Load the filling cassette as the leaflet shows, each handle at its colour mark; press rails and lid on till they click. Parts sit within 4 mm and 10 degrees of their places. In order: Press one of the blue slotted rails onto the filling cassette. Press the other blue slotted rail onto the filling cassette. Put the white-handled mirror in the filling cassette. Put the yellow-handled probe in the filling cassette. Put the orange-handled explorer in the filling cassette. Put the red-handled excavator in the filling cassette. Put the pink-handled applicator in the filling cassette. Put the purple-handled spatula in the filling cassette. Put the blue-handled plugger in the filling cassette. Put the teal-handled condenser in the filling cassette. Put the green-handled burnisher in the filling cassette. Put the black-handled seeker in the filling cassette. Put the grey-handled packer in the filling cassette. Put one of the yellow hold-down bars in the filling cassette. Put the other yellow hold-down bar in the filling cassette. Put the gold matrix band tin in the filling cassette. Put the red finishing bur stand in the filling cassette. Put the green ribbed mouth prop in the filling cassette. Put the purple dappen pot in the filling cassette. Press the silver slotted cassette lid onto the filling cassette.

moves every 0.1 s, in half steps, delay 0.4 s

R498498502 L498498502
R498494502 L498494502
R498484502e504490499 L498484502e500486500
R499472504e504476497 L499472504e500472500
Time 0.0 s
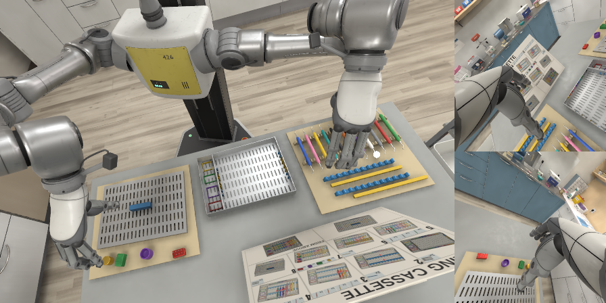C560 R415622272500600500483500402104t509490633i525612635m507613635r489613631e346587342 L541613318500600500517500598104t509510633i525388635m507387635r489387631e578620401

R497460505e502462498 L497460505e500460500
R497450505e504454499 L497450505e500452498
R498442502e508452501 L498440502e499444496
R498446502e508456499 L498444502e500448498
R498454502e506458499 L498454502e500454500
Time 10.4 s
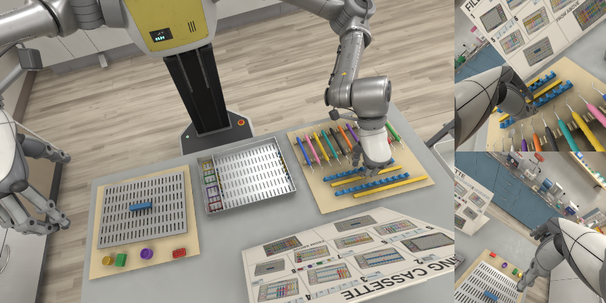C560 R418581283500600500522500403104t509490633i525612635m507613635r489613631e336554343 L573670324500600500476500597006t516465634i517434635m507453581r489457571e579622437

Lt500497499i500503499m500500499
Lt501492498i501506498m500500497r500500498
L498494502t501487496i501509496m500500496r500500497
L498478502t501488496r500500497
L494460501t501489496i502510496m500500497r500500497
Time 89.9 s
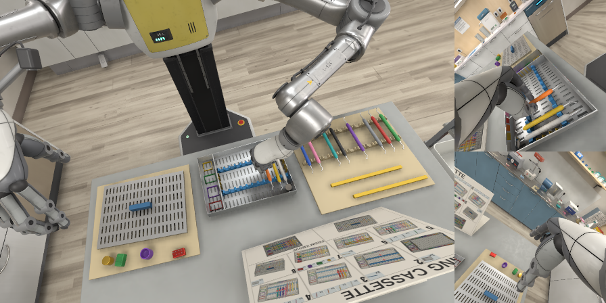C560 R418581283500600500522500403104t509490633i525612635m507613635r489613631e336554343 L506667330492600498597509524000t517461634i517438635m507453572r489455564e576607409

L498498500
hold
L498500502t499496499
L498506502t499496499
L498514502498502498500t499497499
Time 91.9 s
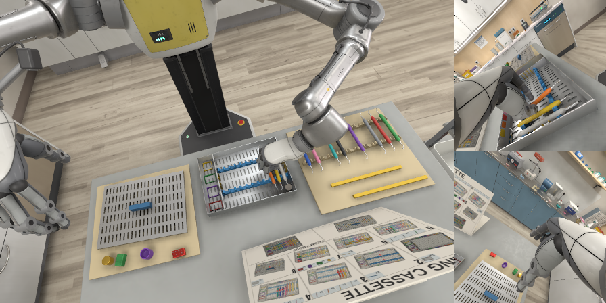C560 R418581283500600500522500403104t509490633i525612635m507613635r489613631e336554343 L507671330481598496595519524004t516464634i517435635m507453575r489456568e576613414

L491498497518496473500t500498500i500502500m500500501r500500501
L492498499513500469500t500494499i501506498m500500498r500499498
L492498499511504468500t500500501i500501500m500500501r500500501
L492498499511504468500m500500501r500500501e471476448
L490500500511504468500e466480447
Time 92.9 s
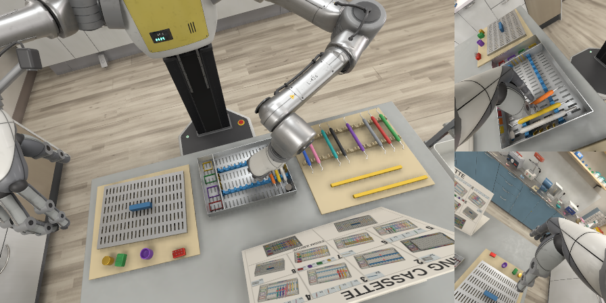C560 R418581282500600500522500403104t509490633i525612635m507613635r489613631e336554343 L505671329528593522591467526004t516464635i517436636m507453580r489456572e566602392

L498504502505504481500
L503508506t500497500i500502500
L507506505t501495500i500505500
Lt501495500
L503500504t500500499i501505500
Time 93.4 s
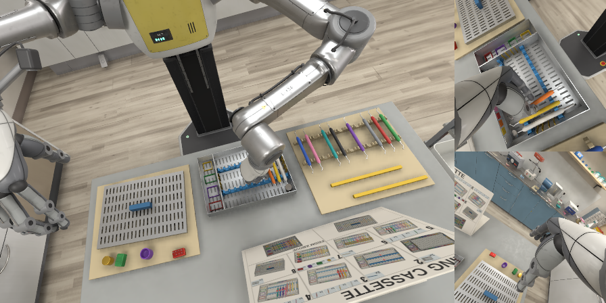C560 R418581282500600500522500403104t509490633i525612635m507613635r489613631e336554343 L505672329551581528580443519004t516464634i517435635m507453580r489456572e557600382

Lt501496499i501504499r500500499
L500500502t501493498i501506498m500500497r500500497
Lt501492498
Lt501492498m500500496r500500497
Lt501492498m500500497r500500497
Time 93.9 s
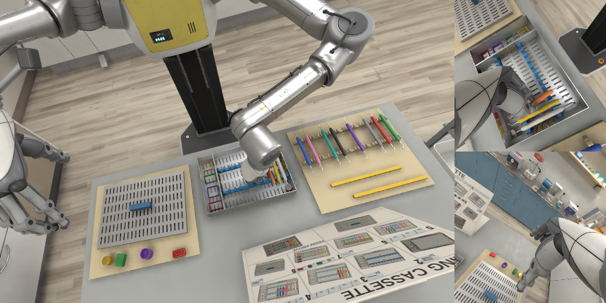C560 R418581282500600500522500403104t509490633i525612635m507613635r489613631e336554343 L506672329551581528580443519000t516462634i517439636m507453580r489456571e557600382

Lt501493498i501506498m500500497r500500497
L501498504495500505500t501493498m500500497r500499497
L503496506490500512500
L505494507485502521500
L507496507484502523500t501493498m500500498r500499499
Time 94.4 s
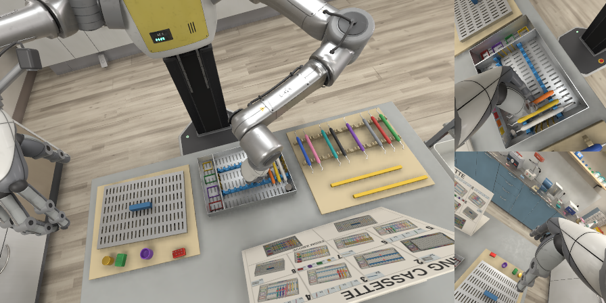C560 R418581282500600500522500403104t509490633i525612635m507613635r489613631e336554343 L506672329551581527580443519000t517461635i517439636m507453575r489456566e557600382

L507496507482502525500
L507496507482502525500
L507496505482502523500
L505498505483502521500
L503498506487502519500
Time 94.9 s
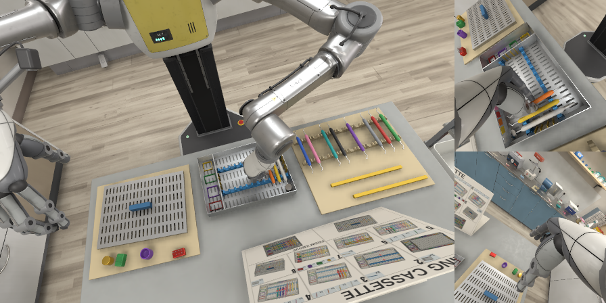C560 R418581283500600500522500403104t509490633i525612635m507613635r489613631e336554343 L506672330535593514589462524000t517461634i517439636m507453572r489455564e565602392

L503498504490502514500
hold
L498498502498500502500
hold
hold
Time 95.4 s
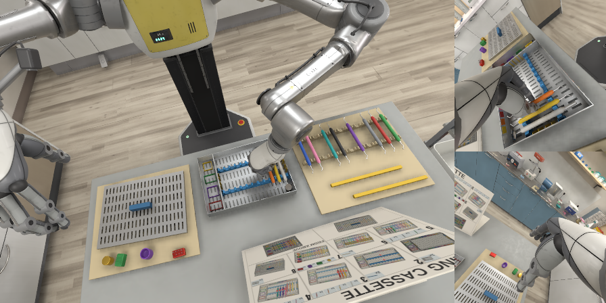C560 R418581283500600500522500403104t509490633i525612635m507613635r489613631e336554343 L507672330521598503594479526000t517461634i517439636m507453572r489454564e572604402

L500500502504500501500t501495499i501504499
L500500502507502503500t500499500i500501500
L498498502t500501500i500499500
hold
L496496501t500501500i500499500
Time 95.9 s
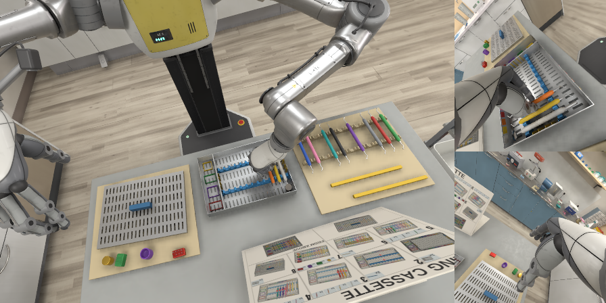C560 R418581282500600500522500403104t509490633i525612635m507613635r489613631e336554343 L507672330519598503595481526000t517461634i518439636m507453572r489454564e572604402

L494494501t500501500i500499500
L494496501t499503500i499496500
Lt499504500i499496500
Lt499504499
Lt500502499i500498500m500500501
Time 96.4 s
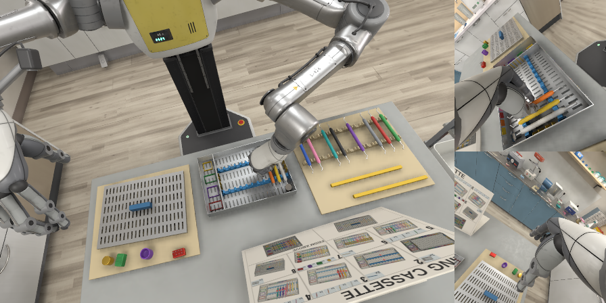C560 R418581283500600500522500403104t509490633i525612635m507613635r489613631e336554343 L506671330518598505595481525003t516464635i518438636m507453571r489454564e572604401

Lt500499500m500500502r500501504
Lm500500502r500501505
L500486502m500500502r500501505
L500466502t500499500i499501500m500500507r500501504
L511458506t500498500r500501503
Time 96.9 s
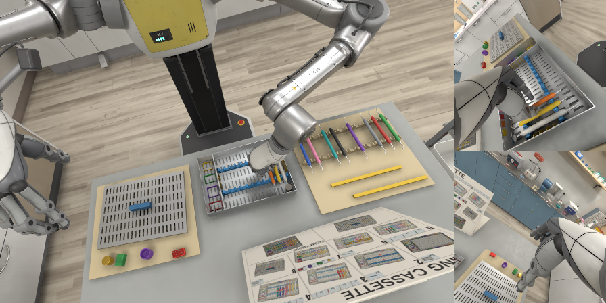C560 R418581282500600500522500403104t509490633i525612635m507613635r489613631e336554343 L506671329518598505595481525008t516468634i517434636m507453572r489455565e572604401

L531462513t501494498i501506498m500500503r500500501
L558476520500500502500t500498500i500502500m500500501r500500501e526470534
L584488526t500497499i500503499r500500499
L599498531501500504500t500496499i500504499m500500498r500500497
L601502533501500504500t500500501i500499500m500500501r500500501
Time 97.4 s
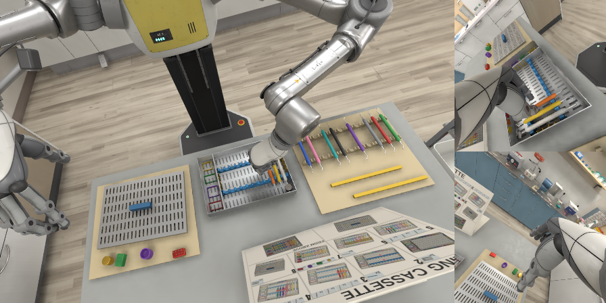C560 R418581282500600500522500403104t509490633i525612635m507613635r489613631e336554343 L509665330519598504595481525004t516464634i517436635m507453580r489456571e574600403

L599502533t500499500i500501500m499500500r500500501
L599500531500500502500t500498499i501503499m500500498r500500498
L599502531498500502500t500501500i500498501m500500501r500500501
L599502531498502502500r500500501
L597500534500502502500i499496501
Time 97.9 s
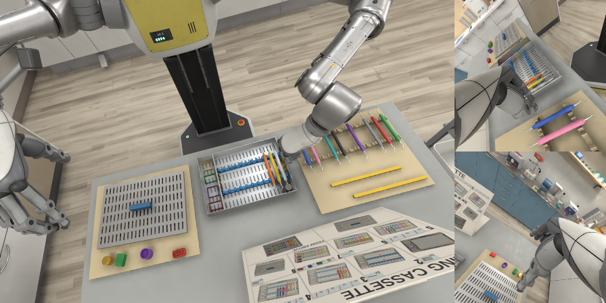C560 R418581283500600500522500403104t509490633i525612635m507613635r489613631e336554343 L533664338516599504596484525000t517461634i517438635m507453580r489456571e582594419

L597500534500500502500e509482529
L599502531500500502500
L599500529500500502500
L597500532500500502500
L597500534500500502500
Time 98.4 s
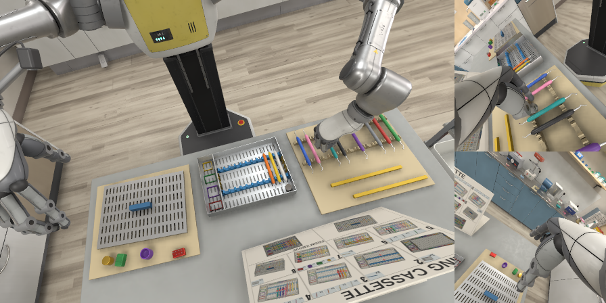C560 R418581283500600500522500403104t509490633i525612635m507613635r489613631e336554343 L561665347512599503596487524001t516462634i517437635m507453581r489456571e586589432

L597502532500502502500
L597502532500502502500
L584500528500500502500e498508488
L567498523e497502484
L541498515
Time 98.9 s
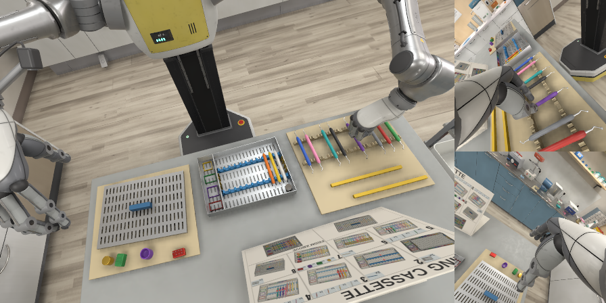C560 R418581283500600500522500403104t509490633i525612635m507613635r489613631e336555343 L585665354510600502597490524001t516462634i517437635m507453581r489456571e588589437

L516498507
L500498502
hold
hold
hold
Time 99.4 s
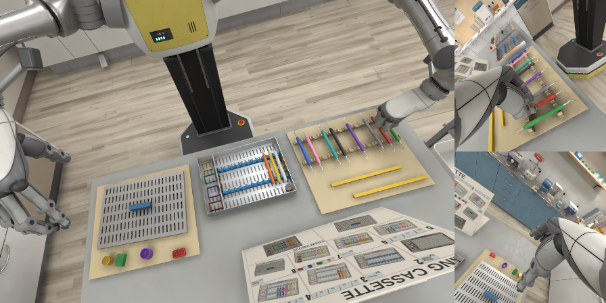C560 R418581283500600500522500403104t509490633i525612635m507613635r489613631e336554343 L600666359508600502597492524002t516462634i517437635m507453581r489456571e587589436

hold
L496496501
hold
hold
L498498502
L498508502
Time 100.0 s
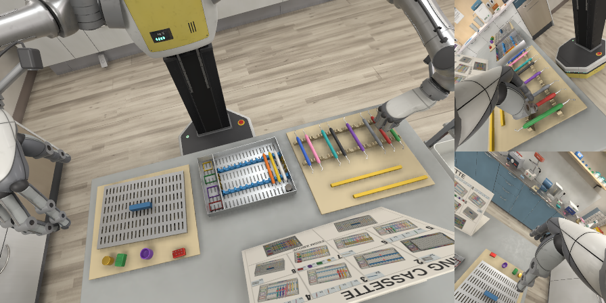C560 R418581283500600500522500403104t509490633i525612635m507613635r489613631e336554343 L600666359509600502597491524002t516462634i517437635m507453581r489456571e587589436

L500520502
L500528502
L498526502t500499500i500501500
L496516503t501495500i501504500
L496506503
Lt500499500i500501500
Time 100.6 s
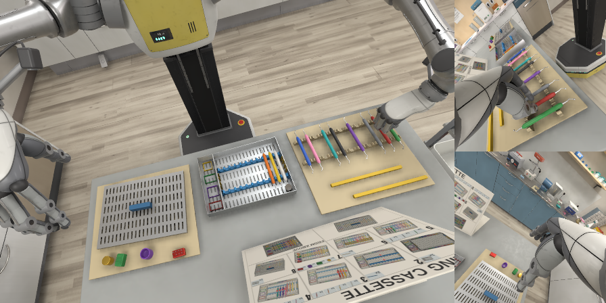C560 R418581283500600500522500403104t509490633i525612635m507613635r489613631e336554343 L600669359509600502597491524002t516462634i517437635m507453581r489456571e587591435

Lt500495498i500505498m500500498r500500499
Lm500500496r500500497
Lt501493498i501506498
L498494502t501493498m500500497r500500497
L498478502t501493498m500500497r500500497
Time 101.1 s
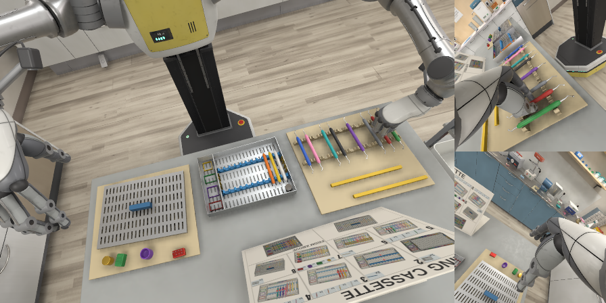C560 R418581283500600500522500403104t509490633i525612635m507613635r489613631e336554343 L600672359509600502597491524000t517461634i517438635m507453579r489456571e587593435

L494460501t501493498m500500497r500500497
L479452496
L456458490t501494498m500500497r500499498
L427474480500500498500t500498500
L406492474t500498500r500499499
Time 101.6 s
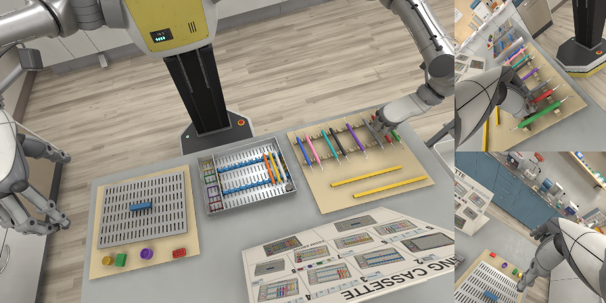C560 R418581282500600500522500403104t509490633i525612635m507613635r489613631e336554343 L600668359509600502597491524000t517461634i517438635m507453575r489456566e587591436

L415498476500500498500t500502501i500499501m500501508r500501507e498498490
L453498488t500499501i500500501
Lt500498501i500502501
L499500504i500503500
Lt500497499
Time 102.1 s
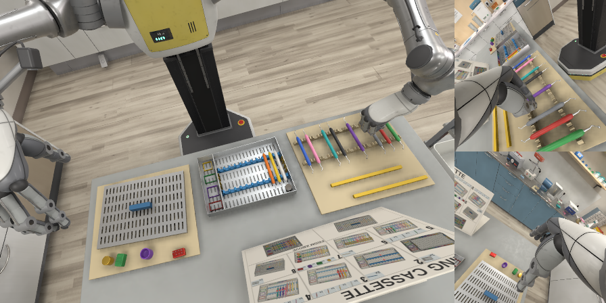C560 R418581282500600500522500403104t509490633i525612635m507613635r489613631e336554343 L583663353511599502597489523000t517456634i518442635m507453574r489456566e588587437

L505498503t500496499i500504499m500499499
L522500508t500499499i500501499m500499500
L544504517t499504500i499497500
L565506523500500502500t499506500i499494500
L574508526t499506500
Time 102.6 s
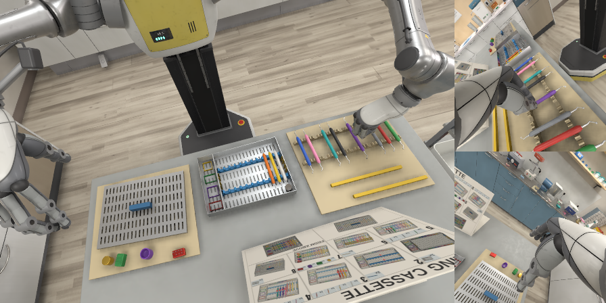C560 R418581283500600500522500403104t509490633i525612635m507613635r489613631e336554343 L582663353510599502597489524000t517456635i518442636m507453580r489456571e588587437

L563508523500500502500
L544504517
L520500509
hold
hold
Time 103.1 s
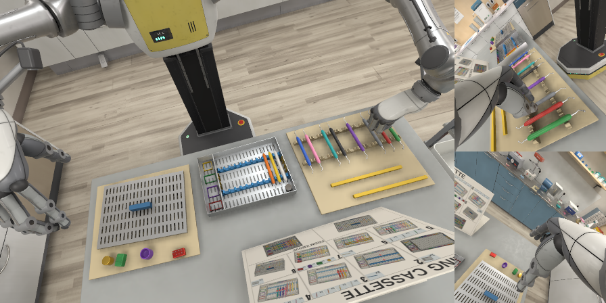C560 R418581283500600500522500403104t509490633i525612635m507613635r489613631e336554343 L599666359508600502597492524002t516462634i517437636m507452580r489456571e587589437

hold
L498508500
L498520500
L496528501
L496526501t500497500i500503500
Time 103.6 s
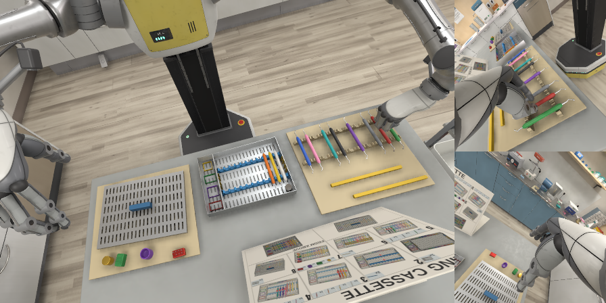C560 R418581283500600500522500403104t509490633i525612635m507613635r489613631e336554343 L600666359509600502597491524002t516463634i517437636m507452580r489456571e587590437

L496516501t501494500i501506500
Li501506500
L498500502t501496498i501504498
Lt501493497i501507497m500501497r500500497
L498500502t501493498
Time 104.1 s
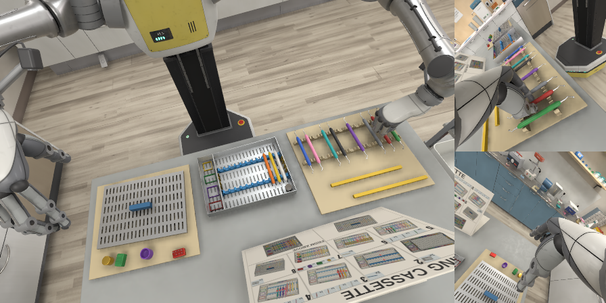C560 R418581283500600500522500403104t509490633i525612635m507613635r489613631e336554343 L600672359509600502597491524000t517461635i517438637m507452580r489456571e587593435

Lm500500496r500500497
Lt500493498i501508497m500500497r500500497
Lt501492497i502509497m500500497r500500497
Lt501491497m500500497r500500497
L498492502t501491497m500500497r500499497
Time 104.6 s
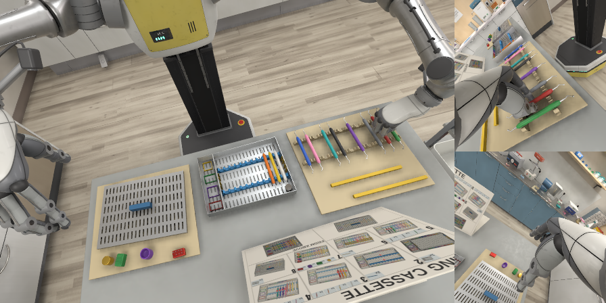C560 R418581283500600500522500403104t509490633i525612635m507613635r489613631e336554343 L600672359509600502597491524000t517461635i517438636m507453576r489456568e587593435

L496488503t501491498i501509497m500500497r500499497
L496482503e501490492
L496478503t501491498m500500497r500499498
L498472500
L496472501
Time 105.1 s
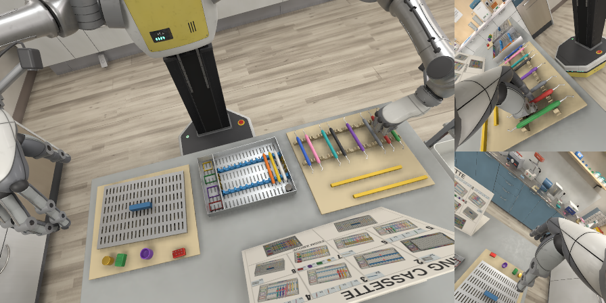C560 R418581282500600500522500403104t509490633i525612635m507613635r489613631e336554343 L600672359509600502597491524000t517460634i518439636m507453572r489456563e587593436

L498480500t501491497m500499498r500499499
hold
hold
L496498503
hold
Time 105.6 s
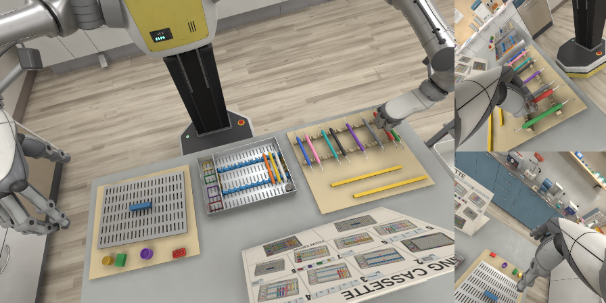C560 R418581283500600500522500403104t509490633i525612635m507613635r489613631e336554343 L600666359509600502597491524000t517460635i517439636m507452568r489454561e587589436

L496494503
L498484502
L494476501
L470482493
L442492484
L417498476500500498500
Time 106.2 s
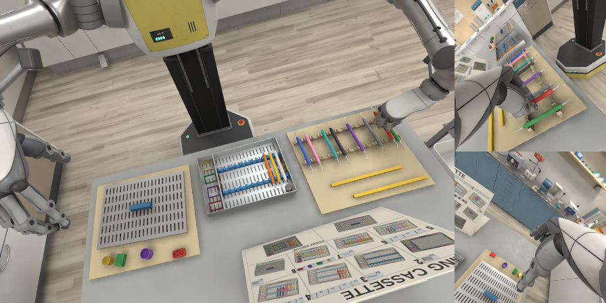C560 R418581283500600500522500403104t509490633i525612635m507613635r489613631e336554343 L600665359509600502597491524000t517460634i517439636m507452568r489454561e587589437

L402500473501500496500
L396500472e497498484
L396500472500500498500
L396498472
L395500470500500498500
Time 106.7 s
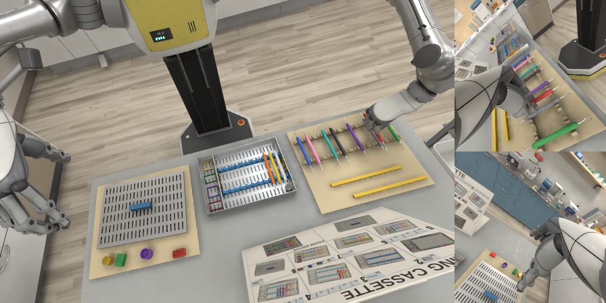C560 R418581283500600500522500403104t509490633i525612635m507613635r489613631e336554343 L585663354511599503597489524000t517460634i517439636m507452568r489454561e588588437

L395500470
L396500472500498498500
L396500472500498498500e485518452
L396500472500500498500e482518446
L396500472500500498500e480520445
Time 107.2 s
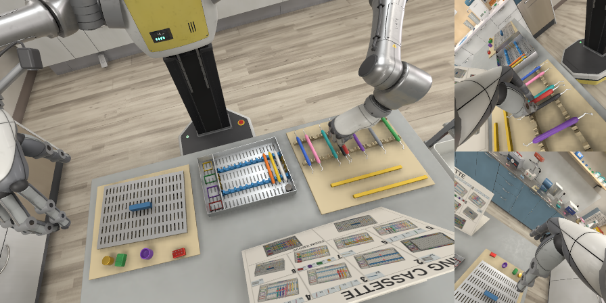C560 R418581283500600500522500403104t509490633i525612635m507613635r489613631e336554343 L556664345513599504596486524000t517460634i517439636m507452568r489454561e586590431

L397500471499500496500
L397500471
L397500471500500498500
L397502471500500498500
L399500471
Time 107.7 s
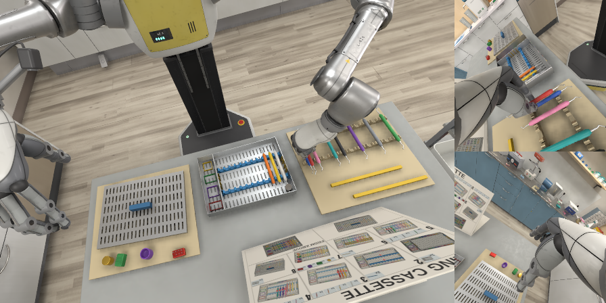C560 R418581282500600500522500403104t509490633i525612635m507613635r489613631e336554343 L532665338516599505596483524000t517460634i517439636m507452568r489454561e582594418

L415500478498500498500
L436498485498500498500
L464498494
L487498498
hold
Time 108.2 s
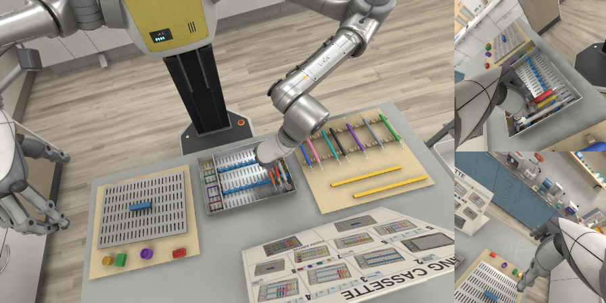C560 R418581282500600500522500403104t509490633i525612635m507613635r489613631e336554343 L505665329518598505595481524000t517460634i517439636m507452568r489454561e573601402

hold
hold
hold
L501500504
L503500504
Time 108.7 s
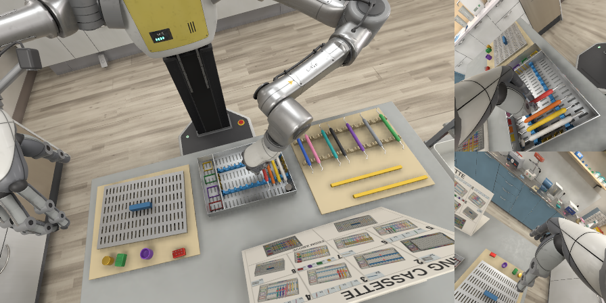C560 R418581282500600500522500403104t509490633i525612635m507613635r489613631e336554343 L502665328518598504595481524000t517460634i517439636m507452568r489454561e571602399

hold
hold
hold
L498512502
L498526502t501493498i501507498
L498532502t500498499i500502499e493512495
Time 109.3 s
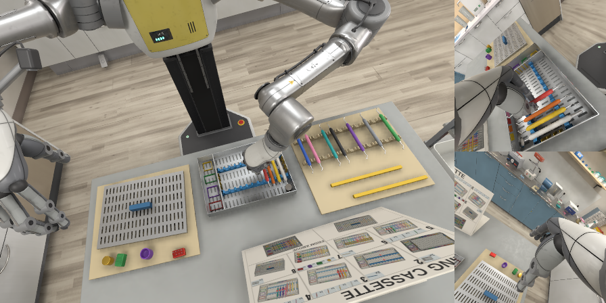C560 R418581282500600500522500403104t509490633i525612635m507613635r489613631e336554343 L503666329518598504595481524000t517460634i517439636m507452568r489454561e571602399

L500526502t500501500i500499500
L498514502
L498504502t500501500
L496498501i500500499
L496494501t499504500i499497499
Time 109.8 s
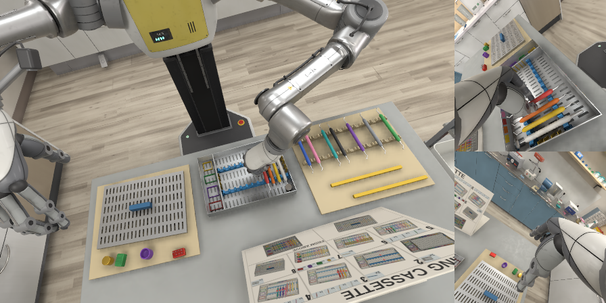C560 R418581282500600500522500403104t509490633i525612635m507613635r489613631e336554343 L502671328518598504595481524000t517461634i517438636m507452568r489454561e570604399

L496496501t499506500i499495500
Li499496500
L498498502t500502500m500500502r500501502
hold
L500494502
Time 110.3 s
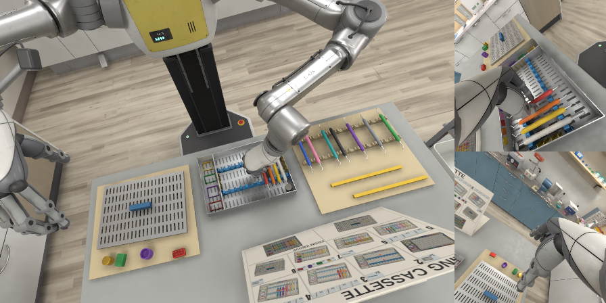C560 R418581282500600500522500403104t509490633i525612635m507613635r489613631e336554343 L502672328518598504595481524007t516465634i517433635m507452568r489454561e570604399

L500478502i500501500
L503462504t500498500m499501511r500502509
L520460511t501496500i501504500
L542468519500500502500t500496499i500503499m500500508r500501506
L570482528499500506500t500499500i500501500m500500502r500500502
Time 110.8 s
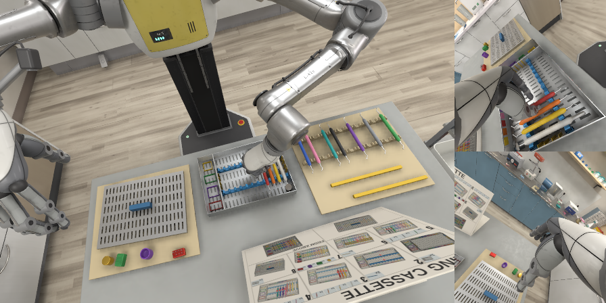C560 R418581282500600500522500403104t509490633i525612635m507613635r489613631e336554343 L502670328518598504595481524009t516467634i516432635m507452570r489455562e570604399

L592496537499500506500
L601504541499500506500t500497499i500503499m500500499r500500499
L601506541499500506500t500499500i500501500m499500500r500500501
L598506540499502506500m500500501r500500501
L596504538499502506500t500497499i500503499m500500499r500500499
